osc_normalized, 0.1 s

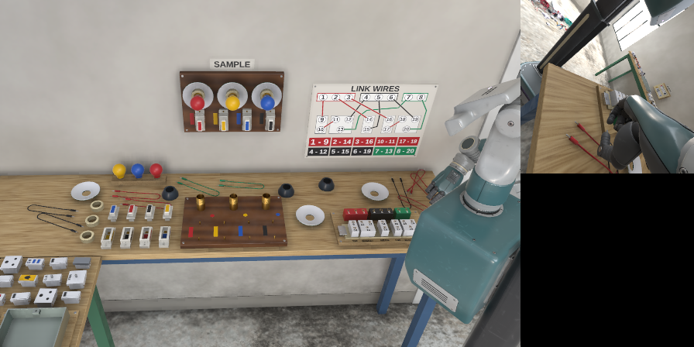R 306 -420 896, 27 19 -95, -29 95 11, 7, tips 18 31 106, 18 63 108, 6 43 75, -10 41 66, -22 39 59. Base. Camera -174 769 1916, 59 -51 -63, -63 -77 3

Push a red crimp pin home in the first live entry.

[0.000, 0.000, 0.000, 0.000, 0.000, 0.000, 0.84, 0.000, 0.000, 0.000, 0.000, 0.000, 0.000, 0.000, 0.000, 0.000, 0.000, 0.000, 0.000, 0.000, 0.000, 0.000, 0.000, 0.000, 0.000]
